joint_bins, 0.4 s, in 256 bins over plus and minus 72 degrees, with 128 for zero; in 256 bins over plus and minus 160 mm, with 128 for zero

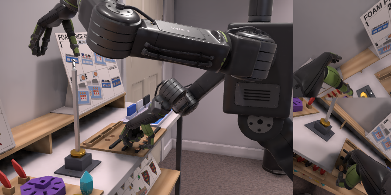R joints 45 0 -78 110 7 -112 82, 359 91 14, 2 0 -100, 100 -3 2, 17, tips 17 24 107, 17 70 108, 7 44 74, -10 40 66, -22 39 59. L joints 102 40 -71 91 71 -92 47, 563 192 324, 0 0 -100, -100 0 0, 96, tips 15 12 123, 21 -106 124, 4 -106 125, -13 -107 122, -28 -104 102. Torso joints 354. Base. Camera 45 958 395, 30 -93 -22, -95 -31 1

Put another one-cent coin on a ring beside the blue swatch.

127 128 127 128 127 129 128 25 129 132 129 129 122 128 128 128 128 128 128 128 128 128 128 128 128 128 128 128 128 128 255 128 128 128 128 128 128 128 128 128 128 128 128 128 128 128 128 128 128 128
